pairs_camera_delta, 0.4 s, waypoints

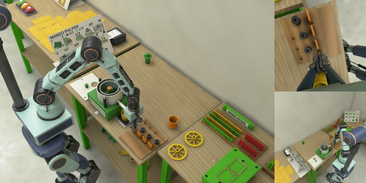R -20 213 1781, 0 69 72, -77 46 -44, 4. Base. Camera 2264, 0 -69 -72

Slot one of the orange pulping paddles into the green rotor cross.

position x=-9 y=-48 z=-29 rotation rx=+0.0 ry=+0.1 rz=+0.0 grip=-4 | base forward=+0 left=+0 turn_left=+0.0
